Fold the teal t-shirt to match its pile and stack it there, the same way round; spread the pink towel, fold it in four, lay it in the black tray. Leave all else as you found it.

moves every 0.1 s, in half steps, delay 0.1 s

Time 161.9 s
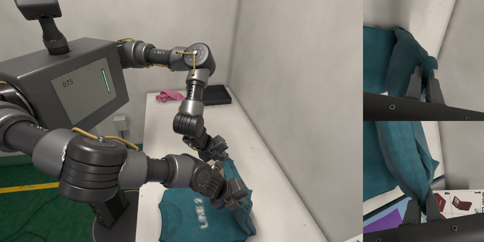C538 R550656335564576509575435511009e459567305 L543656382564577510576436511009e515561415

R462530493 L462528493
R462530495500498504500 L462530495500500504500
R462530495500498504500 L462530495e484514475
R462530495500500504500e486520475 L462530495498500504500e482506471
R462528495500500504500e482528471 L462528495e480506473
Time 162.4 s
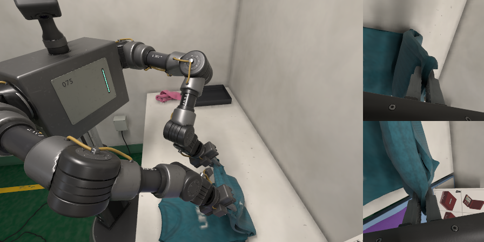C538 R540664333562578509577438511009e456570300 L534664381562578509577438511009e511564409

R462526495e484524475 L464526496500498504500
R468522496500500502500e487514481 L468524494
R474520496498500502500 L474522496500500502500
R478520499 L478518499
R486510499500500502500 L486510499500500502500
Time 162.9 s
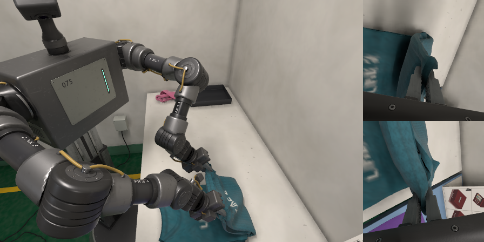C538 R533670332560579508579439512009e453574296 L527669380560579509578439511009e508569405

R488508499 L490508499
hold
L496500500
hold
hold
